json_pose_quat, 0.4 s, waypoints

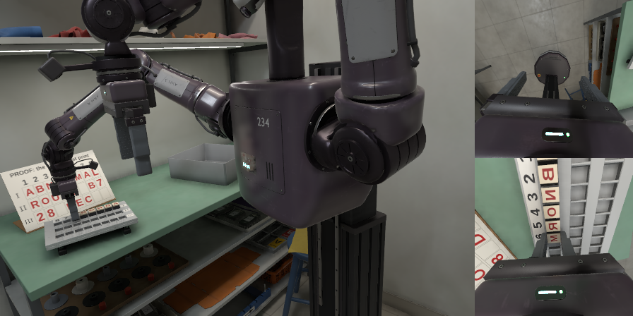R 486 -553 65, -1 2 -100, -5 100 3, 26. L 375 7 344, 0 0 -100, 0 -100 0, 110. Base. Camera 465 516 469, -46 -84 -27, -86 50 -8
{"right": {"position": [0.486, -0.553, 0.065], "rotation": [0.004, 0.025, -1.000, -0.012], "gripper": 0.026}, "left": {"position": [0.375, 0.007, 0.344], "rotation": [0.001, -1.000, 0.000, 0.001], "gripper": 0.110}, "base": [0.000, 0.000, 0.000]}

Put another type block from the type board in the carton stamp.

{"right": {"position": [0.487, -0.553, 0.064], "gripper": 0.038}}
